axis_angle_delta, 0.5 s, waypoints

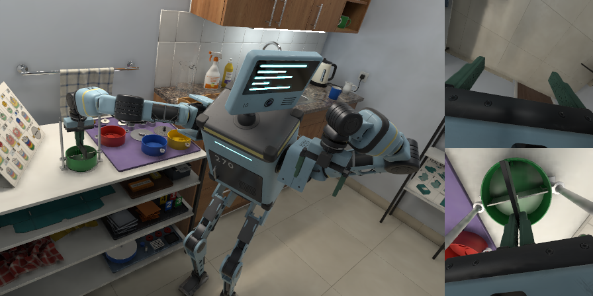R 371 -645 109, 0 0 -100, 95 -30 0, 5. L 305 342 426, 0 0 -100, 0 100 0, 110. Base. Camera 1134 427 921, -78 -38 -50, -53 82 20

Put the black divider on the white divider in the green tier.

right position: -0.1 0.1 -0.8; gripper: 0.0
left position: -0.1 0.0 0.0; rotation: -0.36 -0.77 -0.52 0.1
base: 0.0 0.0 0.0
